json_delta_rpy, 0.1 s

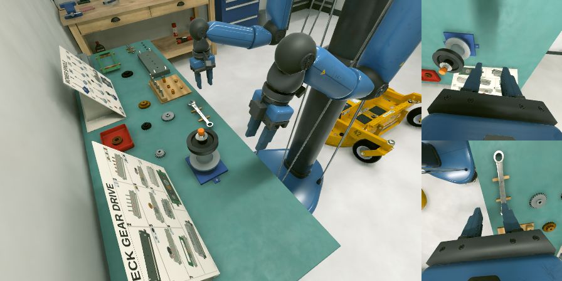R 384 -277 167, 0 0 -100, 100 -1 0, 42. L 460 170 263, 27 -3 -96, 12 99 0, 42. Base. Camera 720 439 673, -28 -60 -75, -87 49 -7

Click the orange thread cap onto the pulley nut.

{"done": true}
